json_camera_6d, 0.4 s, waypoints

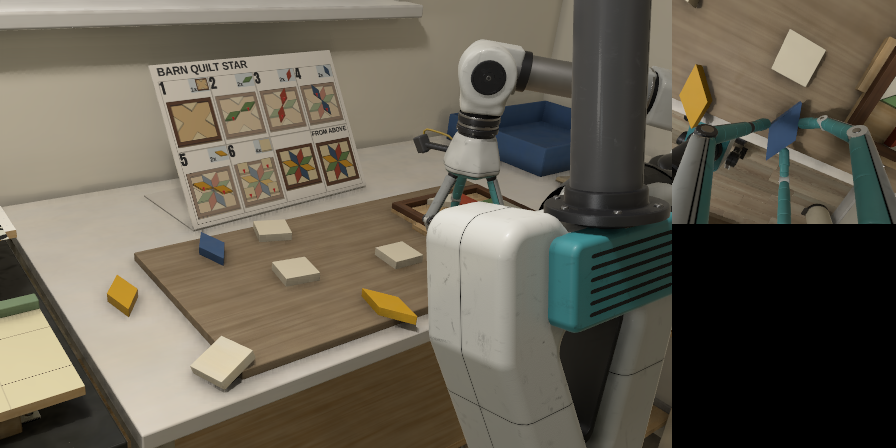R 187 53 1074, -8 91 41, 86 -15 50, 45, tips 0 -28 200, 25 15 200, -25 15 200. Base. Camera 1316, 7 -91 -41
{"arm": {"position": [0.187, 0.053, 1.074], "rotation": [-0.511, -0.386, 0.768, 0.856, -0.147, 0.496], "gripper": 0.045, "thumb": [0.000, -0.028, 0.200], "index": [0.025, 0.015, 0.200], "middle": [-0.025, 0.015, 0.200]}, "base": [0.000, 0.000, 0.000]}

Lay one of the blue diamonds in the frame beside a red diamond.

{"arm": {"position": [0.275, -0.011, 1.194], "rotation": [-0.724, -0.349, 0.595, 0.669, -0.144, 0.729], "gripper": 0.030, "thumb": [0.000, -0.025, 0.200], "index": [0.022, 0.012, 0.199], "middle": [-0.022, 0.012, 0.199]}, "base": [0.000, 0.000, 0.000]}
